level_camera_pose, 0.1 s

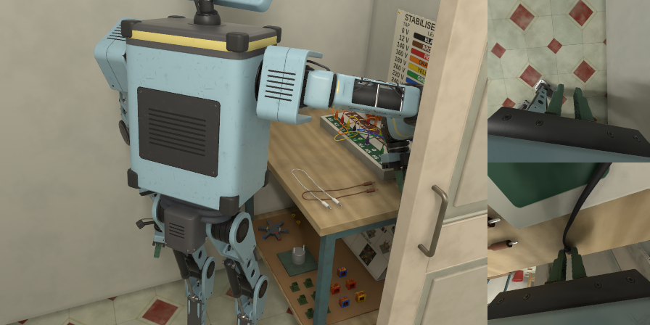R 503 838 1212, 14 85 -51, 97 0 26, 11. L -354 1208 1340, -26 97 -4, -3 4 100, 20. Base. Camera 1682, -1 52 86, 100 2 0
R626710553514585449597500526011 L412802585474597496497504600020 B500500500

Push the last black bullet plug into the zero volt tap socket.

R626709553514585449596500526000
